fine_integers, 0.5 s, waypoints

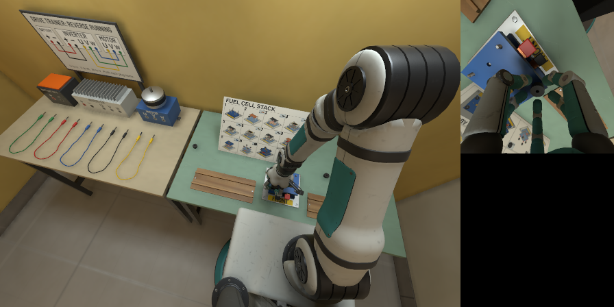R 366 82 99, 0 0 -100, 3 100 0, 41, tips 0 -29 146, 26 -9 146, 17 23 147, -16 23 147, -25 -9 146. Base. Camera 7 204 909, 50 13 -86, 25 -97 0
36598,8187,9915,442,31405,23,4091,0,-2855,14642,2625,-855,14615,1724,2295,14707,-1618,2297,14680,-2509,-924,14634,0,0,0

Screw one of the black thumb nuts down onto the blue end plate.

36659,8202,9906,-15560,27315,15,4128,0,-2784,14658,2682,-843,14567,1782,2358,14656,-1667,2251,14619,-2661,-903,14691,14,10,7
